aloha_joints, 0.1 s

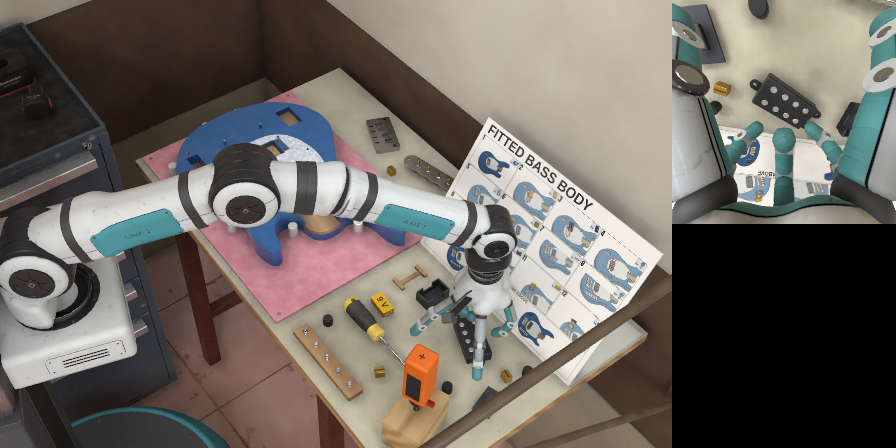R joints 15 64 52 0 64 -79, 754 -186 51, 0 0 -100, 43 90 0, 101, tips 0 -118 129, 110 -35 131, 21 30 147, 13 -17 96, -34 -11 147. Torso joints 665. Base. Camera 231 -989 1354, 21 64 -74, 94 -33 -2
[0.263, 1.117, 0.901, 0.000, 1.120, -1.385, 0.64, 0.000, -0.118, 0.129, 0.110, -0.035, 0.131, 0.021, 0.030, 0.147, 0.013, -0.017, 0.096, -0.034, -0.011, 0.147, 0.665, 0.000, 0.000, 0.000]

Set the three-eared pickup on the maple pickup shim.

[0.263, 1.117, 0.901, -0.001, 1.120, -1.386, 0.65, 0.000, -0.118, 0.129, 0.108, -0.035, 0.132, 0.025, 0.035, 0.147, 0.012, -0.016, 0.100, -0.038, -0.012, 0.147, 0.665, 0.000, 0.000, 0.000]
